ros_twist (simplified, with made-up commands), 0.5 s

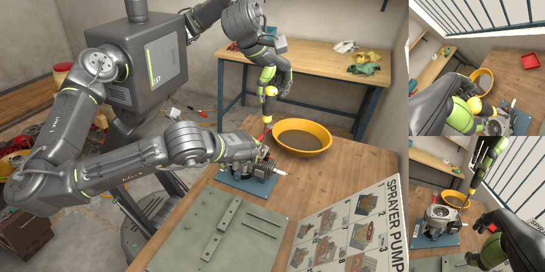R 435 -186 1042, -1 34 -94, 52 81 29, 46, tips 15 16 124, 24 78 125, 7 77 125, -10 41 66, -21 39 60. L 459 -28 1151, 0 0 -100, -51 -86 0, 47, tips 15 -16 124, 21 -77 125, 4 -78 126, -13 -78 122, -27 -80 110. Base. Camera 604 -639 1476, -40 70 -60, 87 48 -2

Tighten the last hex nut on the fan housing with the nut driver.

right_twist: {linear: {x: 0.000, y: 0.000, z: 0.000}, angular: {x: 0.00, y: 0.00, z: 0.00}}
right_gripper: {position: 0.046}
right_thumb: {thumb_x: 0.000, thumb_y: 0.000, thumb_z: 0.000}
right_index: {index_x: 0.000, index_y: 0.000, index_z: 0.000}
right_middle: {middle_x: 0.000, middle_y: 0.000, middle_z: 0.000}
right_ring: {ring_x: 0.000, ring_y: 0.000, ring_z: 0.000}
right_little: {little_x: 0.000, little_y: 0.000, little_z: 0.000}
left_twist: {linear: {x: 0.000, y: 0.000, z: 0.000}, angular: {x: 0.01, y: 0.00, z: 0.59}}
left_gripper: {position: 0.047}
left_thumb: {thumb_x: 0.000, thumb_y: 0.000, thumb_z: 0.000}
left_index: {index_x: 0.000, index_y: 0.000, index_z: 0.000}
left_middle: {middle_x: 0.000, middle_y: 0.000, middle_z: 0.000}
left_ring: {ring_x: 0.000, ring_y: 0.000, ring_z: 0.000}
left_little: {little_x: 0.000, little_y: 0.000, little_z: 0.000}
cmd_vel: {linear: {x: 0.000, y: 0.000}, angular: {z: 0.000}}
